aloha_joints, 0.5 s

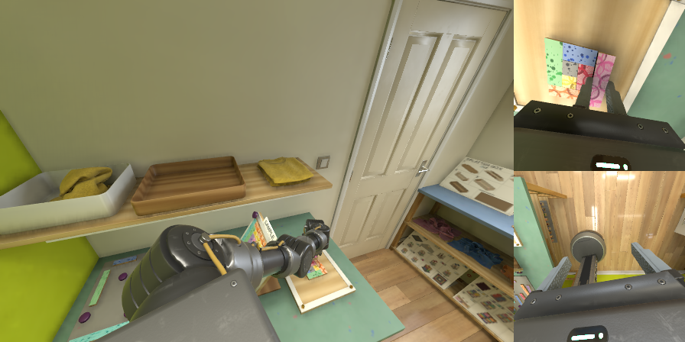R joints 120 41 -107 120 -82 21 167, 458 -279 454, 0 0 -100, 0 -100 0, 110. L joints 46 8 24 27 35 -70 113, 605 450 45, 0 0 -100, 20 98 0, 25. Torso joints 926. Base. Head 61 28. Camera 95 80 850, 43 77 -47, 87 -49 0
[0.810, 0.145, 0.411, 0.477, 0.614, -1.220, 1.970, 0.22, 2.094, 0.719, -1.871, 2.092, -1.424, 0.362, 2.911, 1.00, 0.926, 0.000, 0.000, 0.000, 1.063, 0.488]

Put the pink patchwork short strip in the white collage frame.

[0.808, 0.142, 0.414, 0.469, 0.606, -1.204, 1.978, 0.16, 2.094, 0.719, -1.871, 2.092, -1.424, 0.362, 2.911, 1.00, 0.926, 0.000, 0.000, 0.000, 1.061, 0.490]
